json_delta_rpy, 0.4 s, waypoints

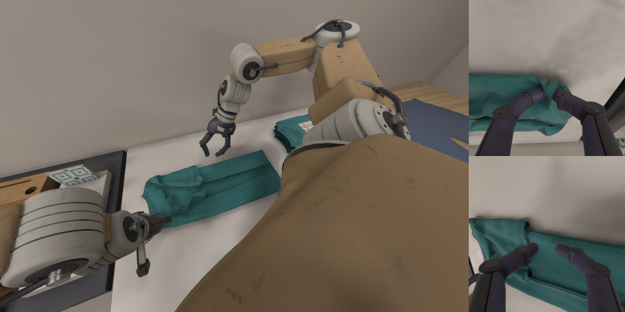R 356 -328 71, 19 33 -93, -52 -76 -38, 22, tips 0 -19 146, 0 20 147. L 337 -54 27, 34 -23 -91, 56 83 1, 0, tips 0 9 146, 0 -8 146. Base. Head -54 49. Camera 72 -66 498, 38 -53 -76, -81 -58 0

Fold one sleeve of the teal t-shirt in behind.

{"right": {"position": {"x": 21.4, "y": 14.2, "z": -3.4}, "rotation": {"roll": 2.6, "pitch": -3.8, "yaw": -0.3}, "thumb": {"thumb_x": 0.0, "thumb_y": -0.3, "thumb_z": 0.1}, "index": {"index_x": 0.0, "index_y": 0.4, "index_z": 0.3}}, "left": {"position": {"x": 0.0, "y": -0.1, "z": 0.0}, "rotation": {"roll": -0.1, "pitch": 0.0, "yaw": 0.0}, "thumb": {"thumb_x": 0.0, "thumb_y": -11.2, "thumb_z": -5.6}, "index": {"index_x": 0.0, "index_y": 16.4, "index_z": -8.1}}, "base": {"forward": -0.4, "left": -0.5, "turn_left": 0.0}, "head": {"pan": 0.4, "tilt": 0.0}}
